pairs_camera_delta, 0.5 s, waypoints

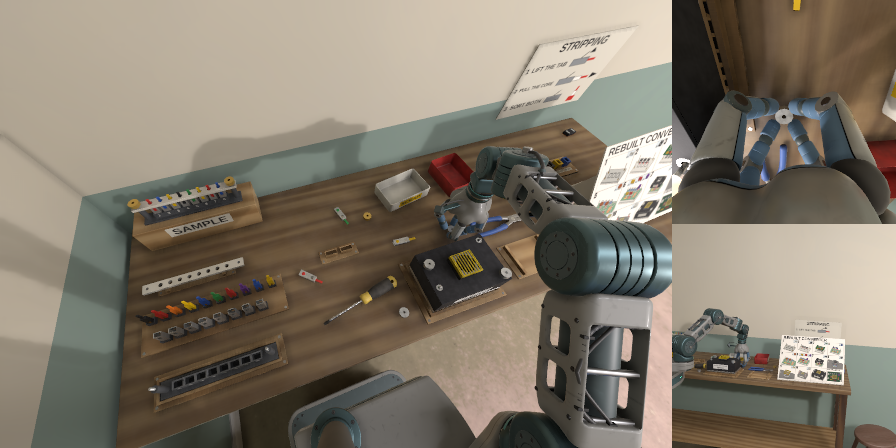R 343 11 787, 0 53 85, 44 -76 47, 25, tips 0 -23 157, 22 0 158, 0 21 158, -21 0 157. Base. Head 70 58. Camera 696, 0 -53 -85

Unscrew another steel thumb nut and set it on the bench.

position x=-9 y=-47 z=-96 rotation rx=-0.3 ry=+9.3 rz=+14.8 grip=+11 thumb thumb_x=+0 thumb_y=-5 thumb_z=+0 index index_x=+6 index_y=+0 index_z=-1 middle middle_x=+0 middle_y=+7 middle_z=-1 ring ring_x=-7 ring_y=+0 ring_z=-1 | base forward=+0 left=+0 turn_left=+0.0 | head pan=-0.1 tilt=+0.0
